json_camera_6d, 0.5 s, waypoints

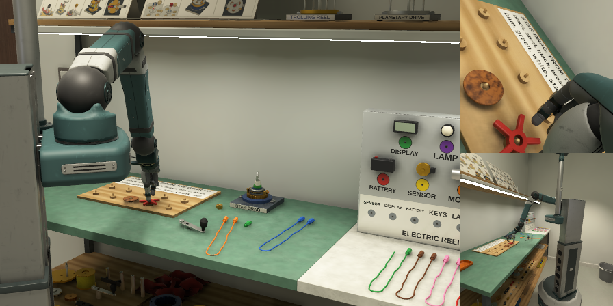R -266 141 1972, 0 97 25, 11 -25 96, 27, tips 15 18 124, 15 76 125, 6 44 74. Base. Camera 1462, 0 -97 -23
{"arm": {"position": [-0.266, 0.141, 1.972], "rotation": [-0.994, -0.024, 0.111, 0.114, -0.253, 0.961], "gripper": 0.027, "thumb": [0.015, 0.018, 0.124], "index": [0.015, 0.076, 0.125], "middle": [0.006, 0.044, 0.074]}, "base": [0.000, 0.000, 0.000]}

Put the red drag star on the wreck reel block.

{"arm": {"position": [-0.266, 0.159, 1.976], "rotation": [-0.993, -0.023, 0.113, 0.115, -0.254, 0.960], "gripper": 0.019, "thumb": [0.015, 0.023, 0.124], "index": [0.015, 0.070, 0.125], "middle": [0.006, 0.044, 0.075]}, "base": [0.000, 0.000, 0.000]}
